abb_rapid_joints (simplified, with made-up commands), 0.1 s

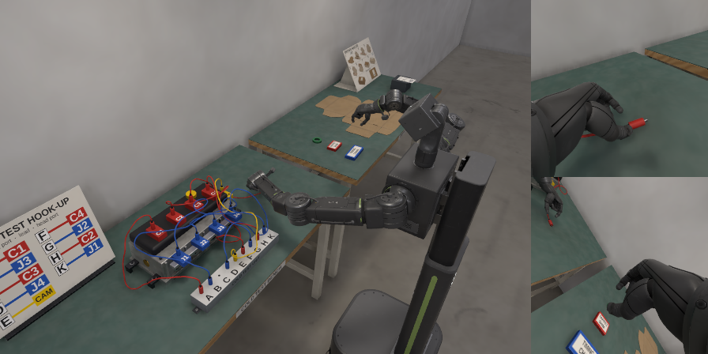R joints 141 95 -115 130 76 -66 18, 449 -359 275, 30 -12 -94, 92 29 26, 15, tips 12 20 104, 13 59 105, 5 37 62, -8 34 55, -18 32 50. L joints 75 22 -85 51 103 -35 17, 699 61 44, -10 -56 -83, -99 17 0, 15, tips 13 -20 105, 13 -59 105, 5 -36 62, -8 -34 55, -18 -33 50. Torso joints 654. Base. Camera -170 1246 1137, 47 -66 -58, -81 -59 1
T_ROB_R: MoveAbsJ [140.7,95.4,-114.9,129.5,75.8,-66.4,18.0], v10, fine, tool0;
T_ROB_R: g_MoveTo 15.3;
T_ROB_R: Set_thumb [12.0,20.0,104.1];
T_ROB_R: Set_index [12.8,59.2,104.9];
T_ROB_R: Set_middle [5.1,36.7,62.3];
T_ROB_R: Set_ring [-8.2,34.2,55.0];
T_ROB_R: Set_little [-18.1,32.5,50.4];
T_ROB_L: MoveAbsJ [74.9,22.1,-85.4,50.7,103.2,-35.1,17.1], v10, fine, tool0;
T_ROB_L: g_MoveTo 15.0;
T_ROB_L: Set_thumb [12.7,-19.8,104.8];
T_ROB_L: Set_index [12.8,-58.5,105.3];
T_ROB_L: Set_middle [5.2,-36.2,62.4];
T_ROB_L: Set_ring [-8.1,-33.9,55.4];
T_ROB_L: Set_little [-17.9,-33.0,50.1];
Set_torso [653.7];
Set_base [0.0,0.0,0.0];

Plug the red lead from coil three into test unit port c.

T_ROB_R: g_MoveTo 15.4;
T_ROB_R: Set_thumb [12.1,20.0,104.1];
T_ROB_R: Set_index [12.7,58.8,104.9];
T_ROB_R: Set_middle [5.1,36.9,62.6];
T_ROB_R: Set_little [-17.9,32.4,50.4];
T_ROB_L: MoveAbsJ [70.6,19.4,-80.8,46.2,107.3,-34.8,9.6], v200, fine, tool0;
T_ROB_L: g_MoveTo 15.1;
T_ROB_L: Set_thumb [12.0,-19.9,104.8];
T_ROB_L: Set_index [12.3,-59.0,105.5];
T_ROB_L: Set_middle [5.1,-36.4,62.2];
T_ROB_L: Set_ring [-8.1,-34.1,55.5];
T_ROB_L: Set_little [-17.6,-33.0,49.3];
